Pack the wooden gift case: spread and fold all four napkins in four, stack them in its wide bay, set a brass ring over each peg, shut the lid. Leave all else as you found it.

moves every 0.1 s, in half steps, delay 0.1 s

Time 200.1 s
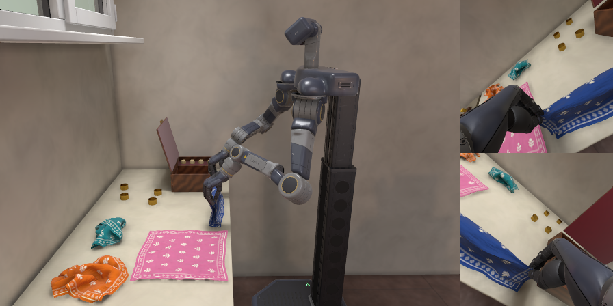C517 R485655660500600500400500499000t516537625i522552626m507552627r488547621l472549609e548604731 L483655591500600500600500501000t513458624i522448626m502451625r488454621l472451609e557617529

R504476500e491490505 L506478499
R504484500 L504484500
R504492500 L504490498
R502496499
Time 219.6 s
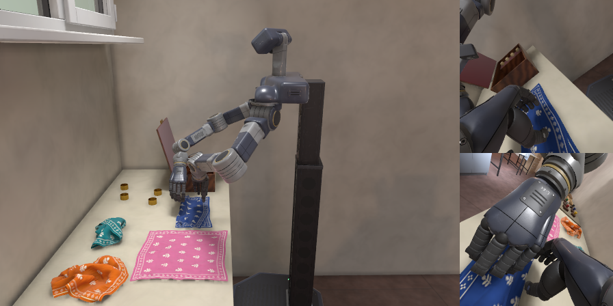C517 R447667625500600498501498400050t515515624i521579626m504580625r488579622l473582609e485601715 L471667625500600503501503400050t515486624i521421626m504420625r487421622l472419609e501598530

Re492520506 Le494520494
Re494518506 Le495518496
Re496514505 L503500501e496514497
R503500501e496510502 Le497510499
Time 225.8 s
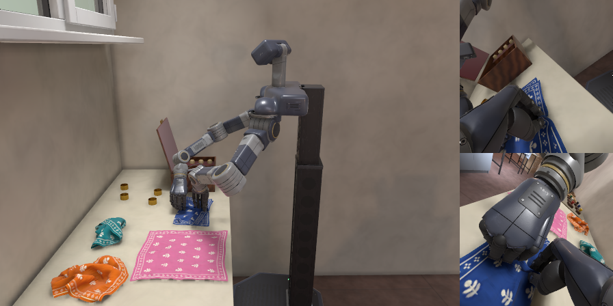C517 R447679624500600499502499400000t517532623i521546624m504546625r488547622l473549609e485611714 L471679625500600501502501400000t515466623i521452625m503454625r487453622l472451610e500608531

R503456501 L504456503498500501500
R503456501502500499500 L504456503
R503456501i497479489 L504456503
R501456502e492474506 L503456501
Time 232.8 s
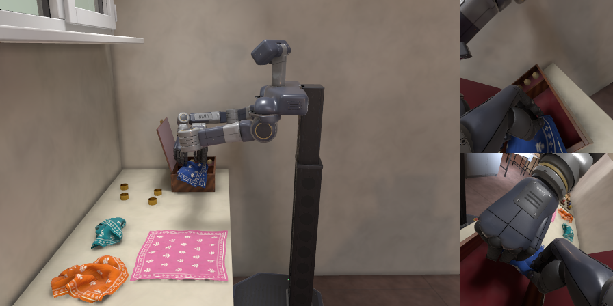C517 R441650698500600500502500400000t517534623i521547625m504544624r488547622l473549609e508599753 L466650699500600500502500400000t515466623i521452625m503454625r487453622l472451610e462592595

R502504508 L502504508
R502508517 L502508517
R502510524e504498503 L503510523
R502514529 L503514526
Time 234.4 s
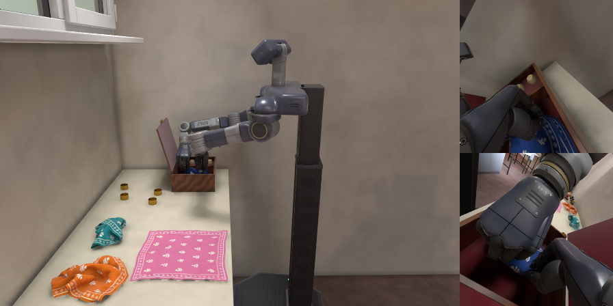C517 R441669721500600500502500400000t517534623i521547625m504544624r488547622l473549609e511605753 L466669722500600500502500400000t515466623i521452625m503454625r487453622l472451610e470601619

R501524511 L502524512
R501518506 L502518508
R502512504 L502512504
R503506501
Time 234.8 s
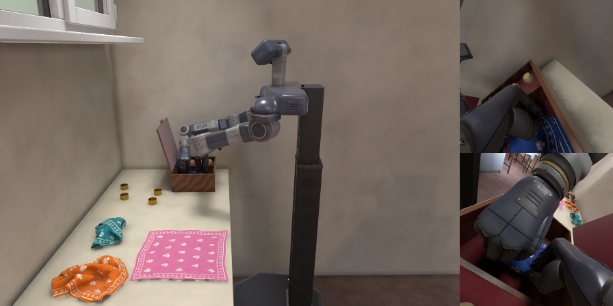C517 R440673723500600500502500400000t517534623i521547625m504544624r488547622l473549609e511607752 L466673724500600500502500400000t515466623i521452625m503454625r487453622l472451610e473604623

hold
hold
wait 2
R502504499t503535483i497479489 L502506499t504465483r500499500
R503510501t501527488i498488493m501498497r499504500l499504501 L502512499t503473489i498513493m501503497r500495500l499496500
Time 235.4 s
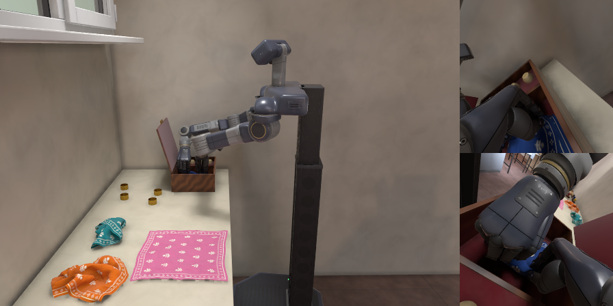C517 R441674724500600500502500400000t517534623i521547625m504544624r488547622l473549609e511607752 L466674724500600500502500400000t515466623i521452625m503454625r487453622l472451610e473604623

Rt499509498i499504500m500512501r500510500l498511501 L502510499t501491497i499496499m500490500r500490500l499490500
Rt498496501i500515502m500517502r500516501l499519501 Lt500505501i500484500m500486500r499480502l500484500
Rt498492501i500517500m500514500r501511500l500514500 Lt499509501i499483500m501483500r500485501
Rt498489501i500516499m500513500r500509500l501508499 Lt499512502i500484500m501487500r500492499
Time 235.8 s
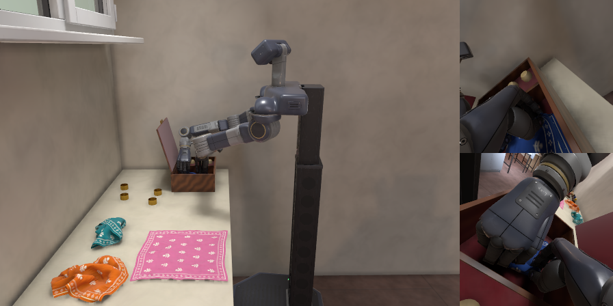C517 R441675724500600500502500400006t516536623i521556626m504557625r487559622l471563610e511607751 L466675725500600500502500400006t516464623i521443625m503443625r487439623l471439610e474605623

Rt499495501i500507499m500507500r500505499l501502499 Lt500506502i500494501r501498498l501496500
R502500499i500501500m500504500 Lt500501500i500500501m500492501
Lt500499500i500502500m500492501
Rm500499500l500501500 Li500502500m500492502
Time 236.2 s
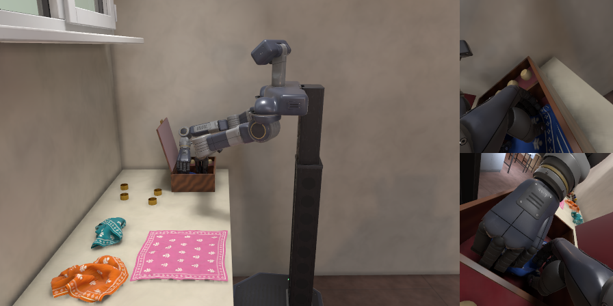C517 R440675724500600500502500400023t515528625i521566625m504566625r488566621l472567609e510608751 L465676724500600500502500400022t515472624i521434626m504437624r488434621l473433610e474605623

Lm500492502
hold
L505494502
hold
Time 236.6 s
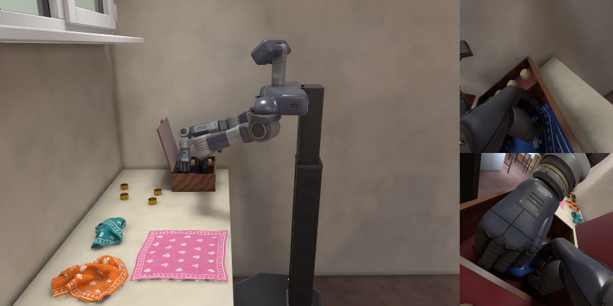C517 R441675724500600500502500400022t515528625i521565625m504565625r488566621l472568609e510608751 L465676724500600500502500400024t515472624i521435626m504433625r488434621l473433610e474605623

Lm500497501
R501490497 L504488500
R503478496 L504478500m500499500
R503464496 L503464496m500501500
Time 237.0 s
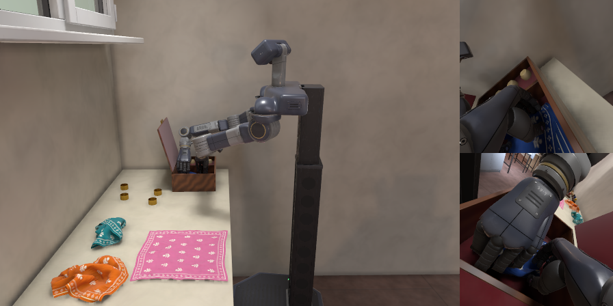C517 R441673724500600500502500400022t515528625i521565625m504565625r488566621l472568609e511607752 L466674725500600501502501400025t515472624i521435626m504430626r488434621l473433610e473604623

R503454496 L502454495m500503499e486472496
R502446492e499474512 L502446490m500504499e485466492
R502440487e499470512 L504440486
R505438479e501474511 L505438479
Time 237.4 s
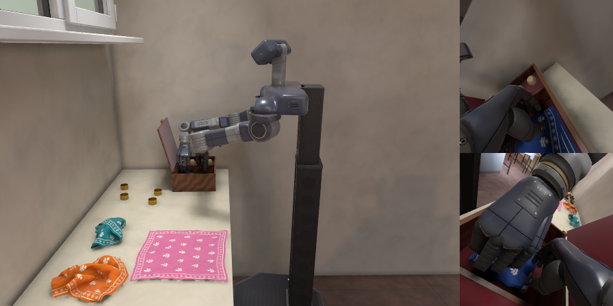C517 R441664723500600500502500400022t515528625i521565625m504565625r488566621l472568609e512602755 L466664724500600500502500400023t515472624i521435626m504433625r488434621l473433610e469598620

R505440472e500476509 L508440473
R506444465 L508446464
R505450459 L509452457
R505456450500502500500 L508458451500498500500
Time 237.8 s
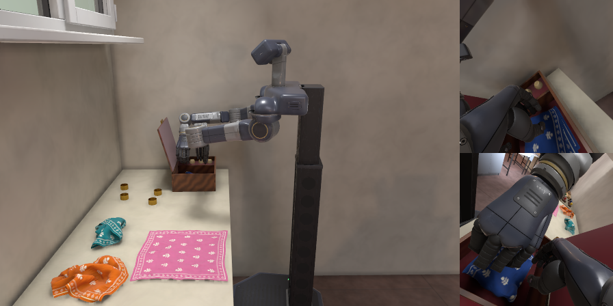C517 R441652717500600500502500400022t515528625i521565625m504565625r488566621l472568609e512597757 L467652717500600500502500400023t515472624i521435626m504434625r488434621l473433610e465592612

R505462445500506500500 L507462446499496498500
R504470444500506500500 L506468443497494499500e485476451
R505474441500506500500 L505474441498494501500e487474446
R504480444498508501500 L505482445500494500500
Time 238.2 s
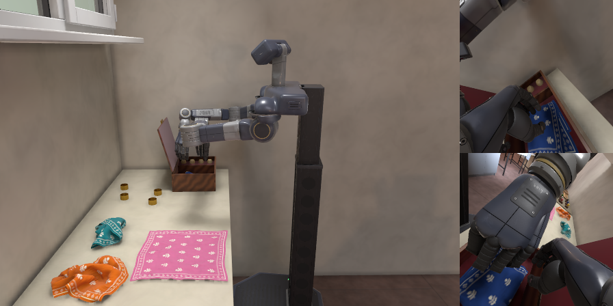C517 R442644705500600500498500400022t515528625i521565625m504565625r488566621l472568609e511596756 L468645706500600500506500400023t515472624i521435626m504434625r488434621l473433610e461586600

R505486450498508501500e491494496 L505488450500494500500
R503492460 L504492461500494500500
R503496471500504500500 L504494473
R503498485 L503498485499498498500
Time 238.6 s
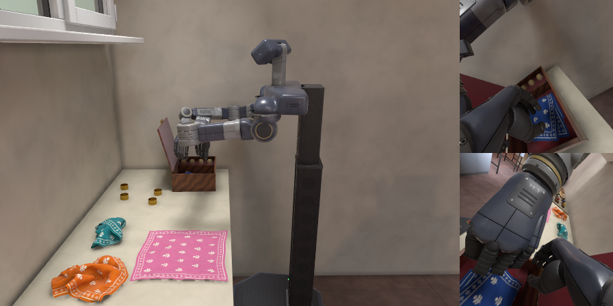C517 R443642696500600500494500400022t515528625i521565625m504565625r488566621l472568609e509595756 L469642696499600500510500400023t515472624i521435626m504434625r488434621l473433610e461585592

hold
hold
hold
hold
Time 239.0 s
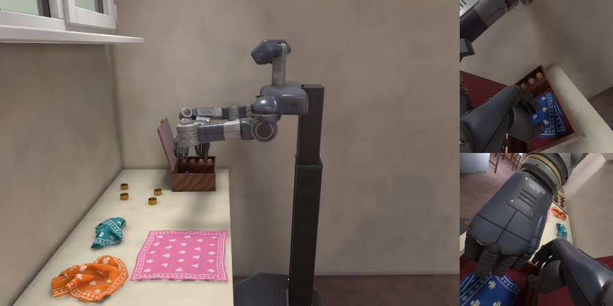C517 R443642695500600500493500400022t515528625i521565625m504565625r488566621l472568609e509595756 L469642695500600500511500401023t515472624i521435626m504434625r488434621l473433610e461585592

R502498487500502500500t500493499i500507500m500508500r500507500l500507500 L502498483500498500500t500507500i500492500m500493500r500492500l500492500
R503498476500506500500t500489499i500511500m500511500r500511500l500511500 L500498466500494500500t500510500i500489500m500489500r500489500l500489500
R503500462500508500500t500490500 L498498445501490502500
R503500451501512502500 L498500428501488502500m500495500e503490430
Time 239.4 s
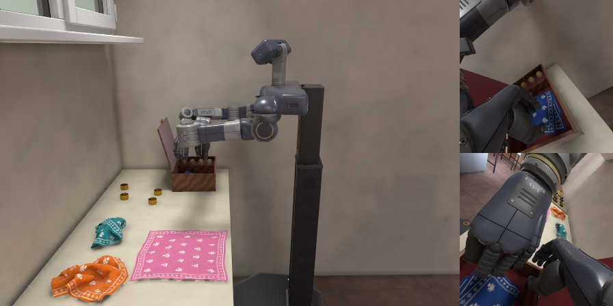C517 R443642692500600499490499401037t515521624i521573625m504573625r488574621l472576609e509595755 L469642691500600500513500401038t515479624i521427626m504426625r488426621l472424610e461585585

R505498441501516502500e485492492 L498500412500484500500
R505498434500518500500 L497500402500482500500
R506500431500518500500 L498500399500482500500
R506500431500520500500 L496500400499480498500e533498405
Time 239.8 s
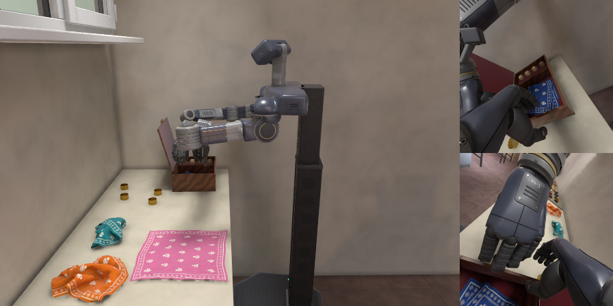C517 R443642679500600500478500402044t515517625i521576625m504576625r488577621l472579609e505594753 L468642672499600501525501403043t515482624i521424626m504424625r488423621l473422610e465584565

R507502433500520500500 L496502400499480498500e541494408
R508502434500520500500 L497502402498480501500e548494408
R508502434500520500500 L497502402498480501500e558496413
R507500433498520501500 L497502402499480498500e568496411
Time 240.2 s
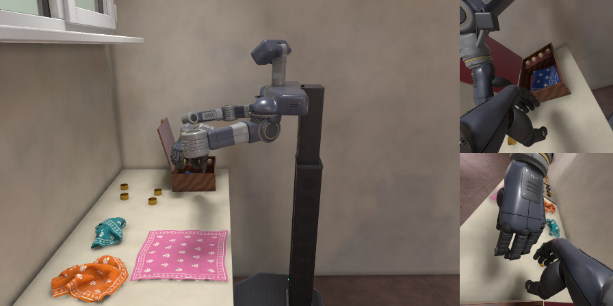C517 R445642664501600500464500407044t515517625i521576625m504576625r488577621l472579609e499591749 L467643650499600500540501408043t515482624i521424626m504424625r488423621l473422610e476583545

R507502433499522503500 L496502400499480498500e578492413
R508502434501522502500 L496502400500480500500e588488419
R508504434500522500500 L497504402498480501500e591482429
R508502434500522500500 L497504402498478501500e597478439
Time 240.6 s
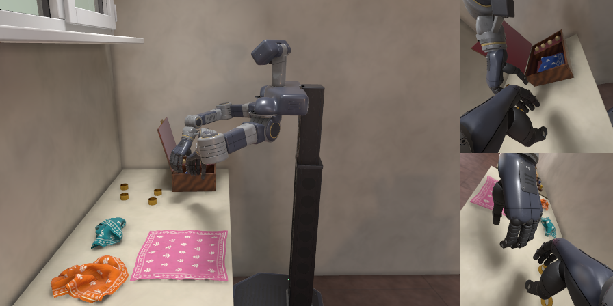C517 R446643650500600500449500414044t515517625i521576625m504576625r488577621l472579609e491588741 L466643628500600501554501416043t515482624i521424626m504424625r488423621l473422610e495581527

R509504436500522500500 L496504403500478500500e603478447
R511504435498522501500 L496502403500478500500e606478457
R511504435498524501500 L496502403499478498500
R511504435500524500500 L496504403499478498500
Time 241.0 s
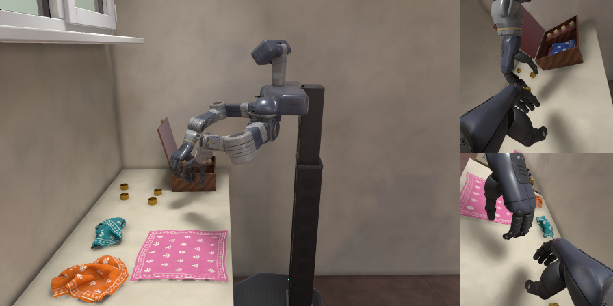C517 R447644635500600500436500423044t515517625i521576625m504576625r488577621l472579609e484587730 L465644606500600501567501426043t515482624i521424626m504424625r488423621l473422610e519576517

R510506438500526500500e470506435 L496504403498478501500
R510506438498526501500e473504433 L497504402498476501500
R513508439498524501500e478508433 L496506403500476500500
R514510441498524501500e481510426 L496508403500476500500
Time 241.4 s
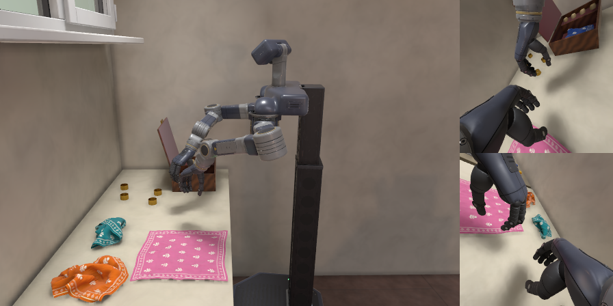C517 R449646621500600500423500437044t515517625i521576625m504576625r488577621l472579609e478589715 L464645584500600500579500439043t515482624i521424626m504424625r488423621l473422610e540572515

R513510443498524501500 L496508403500474500500
R513510443500524500500 L496508404500474500500e557498508
R513512443500524500500 L497510406500474500500e534466509
R513512443499524503500 L496512404498474501500e506432511
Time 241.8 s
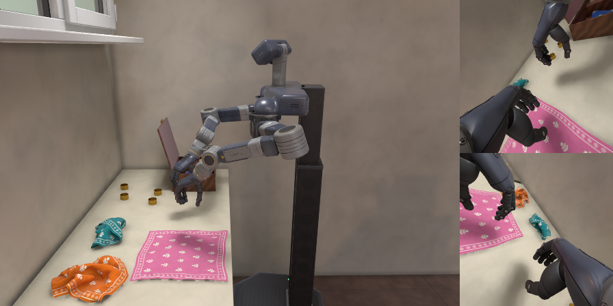C517 R452648608500600500412500452044t515517625i521576625m504576625r488577621l472579609e475591698 L462648563500600501589501455043t515482624i521424626m504424625r488423621l473422610e552569517

R513514443499524503500 L496514403499474503500e497432511
R513516443498524501500 L496514404499474503500e496456509
R514518441500524500500 L496516404498474501500e496478505
R514520441501524502500 L496518404500476500500e496494500
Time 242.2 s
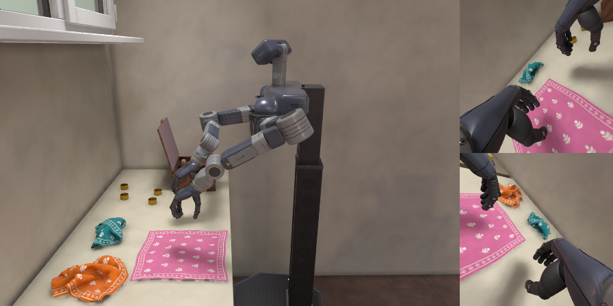C517 R454653593499600499404499471044t515517625i521576625m504576625r488577621l472579609e477593680 L461652539498600500597502476043t515482624i521424626m504424625r488423621l473422610e552559519

R512522442499524503500 L496522407500478500500e494508497
R511524444498522501500 L496524407498478501500e494522494
R510532447500520500500 L496530412498480501500e500540491
R509540454500518500500 L496538416500482500500e502554490
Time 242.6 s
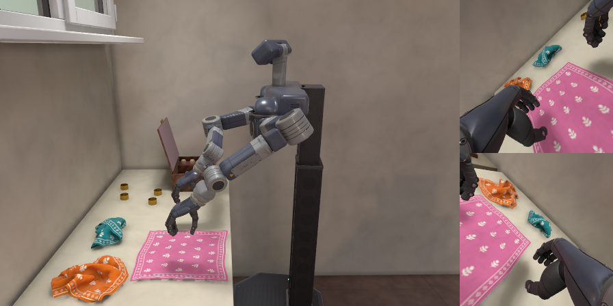C517 R456658582499600500401499486044t515517625i521576625m504576625r488577621l472579609e484596662 L460656520498600500600502490043t515482624i521424626m504424625r488423621l473422610e551564518

R509540461498514501500 L496544429500486500500e493556490
R506536469498512501500 L498546445498490501500
R504528478501508502500 L498538462498492501500
R504520486501506502500 L500526475
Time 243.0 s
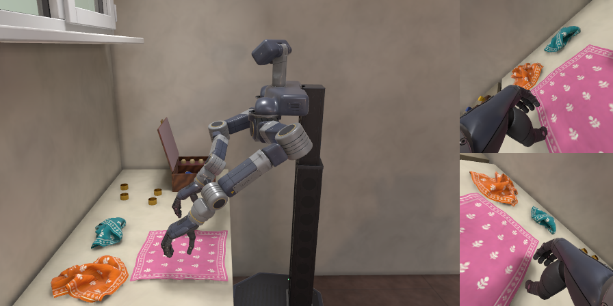C517 R457666573499600500400499497044t515517625i521576625m504576625r488577621l472579609e491599651 L459667505498600500600502500043t515482624i521424626m504424625r488423621l473422610e550575516

L501512488
R503500501
hold
hold
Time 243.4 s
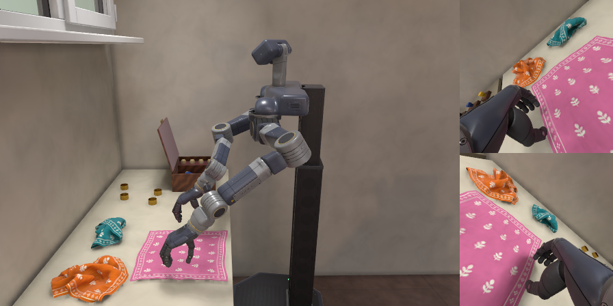C517 R458668572498600500400498498044t515517625i521576625m504576625r488577621l472579609e493600650 L459669503498600500600502501043t515482624i521424626m504424625r488423621l473422610e550578516

hold
hold
L504496503
R502498504 L503496505
hold
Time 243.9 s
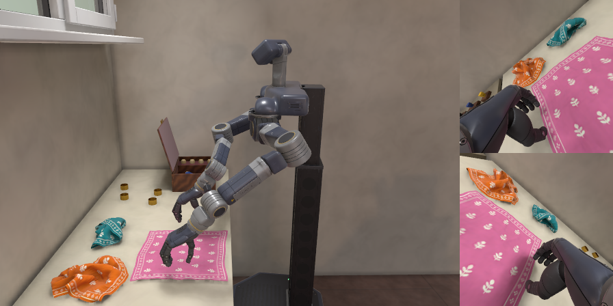C517 R458668572498600500400498498044t515517625i521576625m504576625r488577621l472579609e493600650 L459669503498600500600502501043t515482624i521424626m504424625r488423621l473422610e550577516

hold
hold
R502502504 L501502502
R498508505 L498506501
R496514505 L496514500
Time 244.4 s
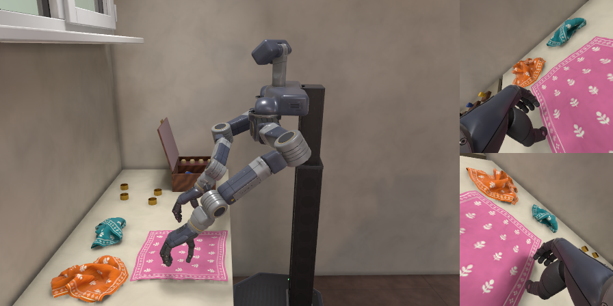C517 R458669572498600500400498498044t515517625i521576625m504576625r488577621l472579609e493600650 L459670503498600500600502501043t515482624i521424626m504424625r488423621l473422610e550578516

R494520506 L494518501
R496526505 L494524501
R496530505 L496528500
R499530503 L497528499e488522499
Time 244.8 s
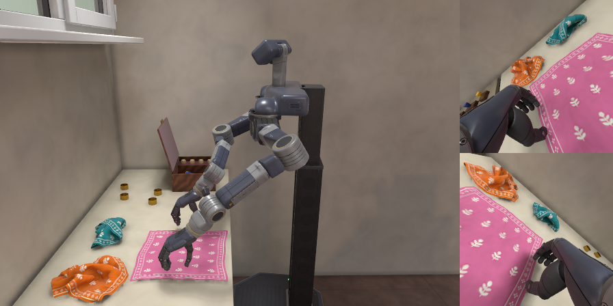C517 R456674573498600500400498498044t515517625i521576625m504576625r488577621l472579609e494603649 L457675503498600500600502501043t515482624i521424626m504424625r488423621l473422610e548583516

R501528502e514508492 L500528500
R501526502 L501526502
R501522502 L502522504
R504518503 L502516504
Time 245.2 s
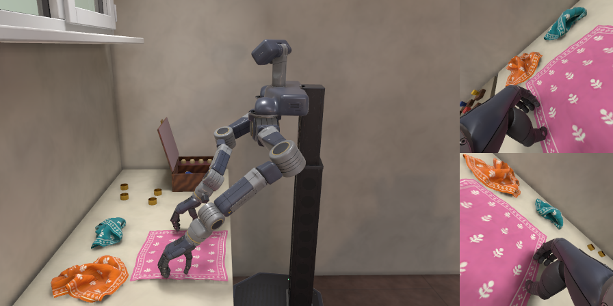C517 R455681573498600500400498498044t515517625i521576625m504576625r488577621l472579609e497605648 L457682503498600500600502501043t515482624i521424626m504424625r488423621l473422610e546587516

R504512503 L501508502
L501504502
hold
Lt501500500
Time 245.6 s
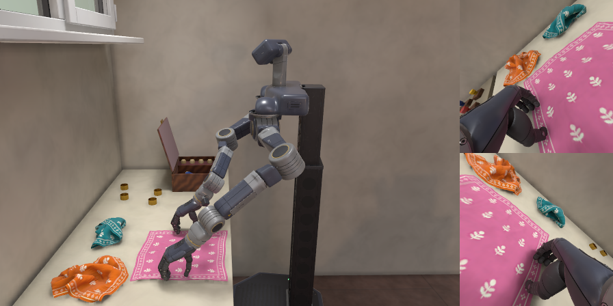C517 R455682573498600500400498498044t515517624i521576625m504576625r488577621l472579609e498606647 L457682503498600500600502501044t515483624i521424626m504424625r488423621l473422610e546588516

Rt501500500 L503504501
Rt501506500i500496500m500496500r500496500l500496500 Lt501496500i500505500m500504500r500504500l500502500
Rm500495500r500495500l500495500 Lt500495500i500506500m500505500r500505500l500503500
Ri500496500l500495500 Lm500505500
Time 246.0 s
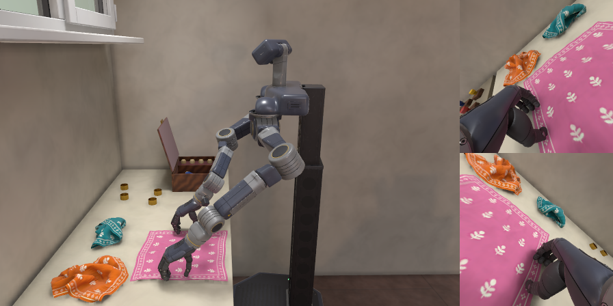C517 R456682573499600500400499498039t514519625i521574625m504573625r488574621l472576609e498606647 L457682503498600500600502501040t515482624i521427626m504427625r488426621l472423610e546588516

Rt501505500i500496500m500495500r500495500l500495500 Li500507499m500505500r500505500l500503500
Rt500505500i500496500m500495500r500495500l500495500 Lt500495500i500507500m500505500r500504500l500503500
Ri500496500l500495500 Lm500505500r500504500l500504500
R499504503t500506500i500496500m500495500r500495500l500495500 Li500505500m500505500r500504500
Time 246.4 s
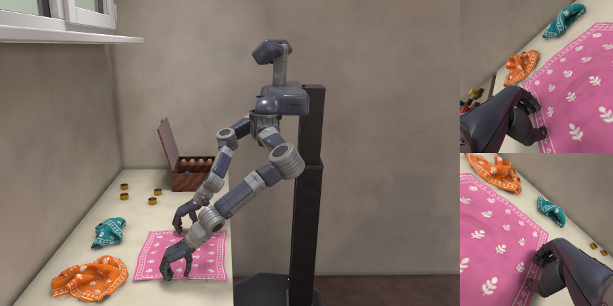C517 R456682573499600500400499498031t515522625i521569625m504567625r488568621l472570609e498606647 L457682503498600500600502501032t515481624i521434626m504433625r488432621l472427610e546588516

Rt500506499i500496500m500495500r500495500l501495500 Lt500494500i500506500m500505500r500504500l500504500
Rt501507499i500496500l501495500 Lt500494500i500506500m500505500r500504500l500505500
Rt501506500i500496500m500495500r500495500l500495500 Li500506500m500505500r500504500l500505500
Ri500496500m500495500r500495500l500495500 Lt500493500i500507500m500505500r500504500l500506499
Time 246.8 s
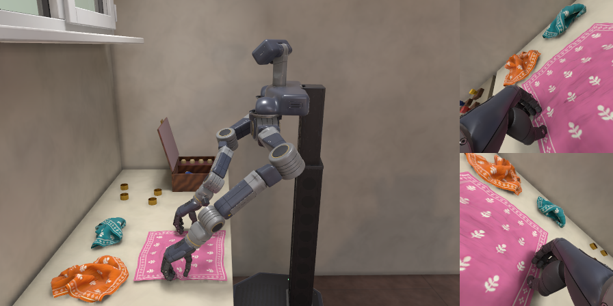C517 R456682573499600500400499498021t515527624i521564625m504562625r488563621l473564609e498606647 L457682503498600500600502501025t515479625i521440626m504439625r488436621l472433610e546588516

Rt500505500i500496500m500495500l500495500 Lt500492500i500507500m500505500r500504500l500506499
Rt500506500i500496500m500495500r500495500l500495500 Lt500492500i500507500m500505500r500504500l500506500
Rt500507499i500496500m500495500r500495500l500495500 Lt500490499i500507499m500505500r500504500l500505500
Rt500507500i500495500m500495500r500495500l500495500 Lt500489499i500507498m500505500r500504500l500505500
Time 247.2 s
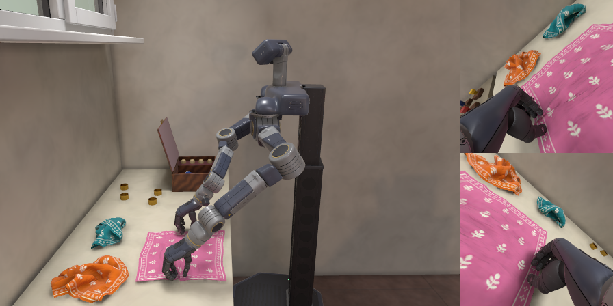C517 R456682573498600500400498498011t514531625i521559625m504556625r488557622l472558609e498606647 L457682503499600500600502501014t515476625i521448626m504445625r488441621l472440609e546588516

Rt501507500i500495500m500495500r500495500l500495500 Lt500489499m500505500r500505500l500505500
Rt501506500i500495500m500495500r500495500l500495500 Lm500505500r500505500l500505500
Rt501507499i500495500m500495500r500495500l500495500 Lt500490499m500505500r500505500l501505500
Rt500508499i500495500m500495500r500495500l500496500 Lt500490499m500504500r500505500l501505500
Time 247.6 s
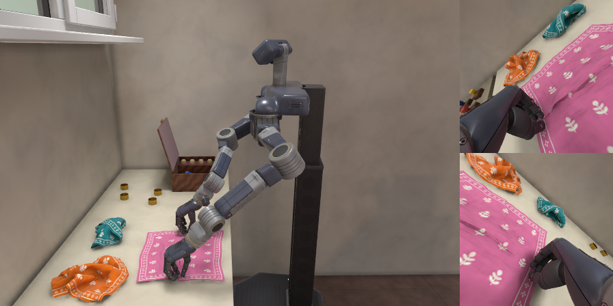C517 R456682573498600500400498498000t515537625i521554626m504550625r487551622l472551609e498606647 L457682503498600500600502501003t515469625i521453624m504451626r488447622l472446609e546588516

Ri500495500r500496500 Lt500490499r500505500l500505500
Rt500506500i500494499 Lt501490499r500505500l500504500
R500504504500500500500t500506500 Lt501487496i500501499m500504498
Rt500507499 Lt503472489i499510496m501508496
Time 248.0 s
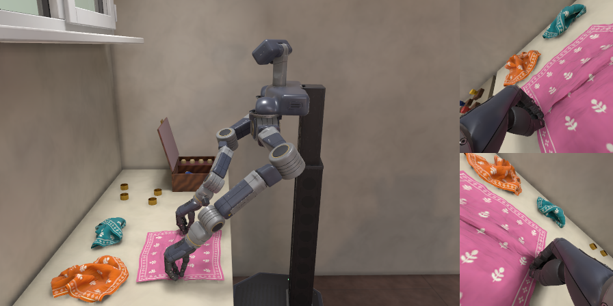C517 R456682573498600500400498498000t515540626i521550626m504548626r487547622l472549609e498606647 L457682503498600500600502501000t515465626i521453624m504451626r488453622l472451609e546588516

Rt501511496i499493498m500497498 Lt505460479i498517491m501512493
Rt503528488i498484493m500493495 Lt504461478i497520490m502512493
Rt505541478i497477488m501489493 Lt505464479
R502504504t506543476i497476487m502489493
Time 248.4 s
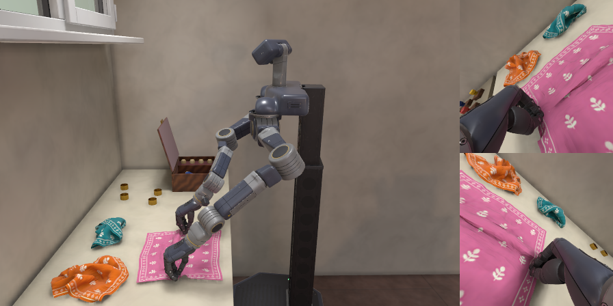C517 R455682573498600500400498498000t514544625i522548625m503546625r487547622l472549609e498606647 L456682503498600500600502501000t514456623i521451625m503454625r488453622l472451609e546588516

Ri496478488m502490494 Lt506466480i497522489
Rt507537478
hold
hold
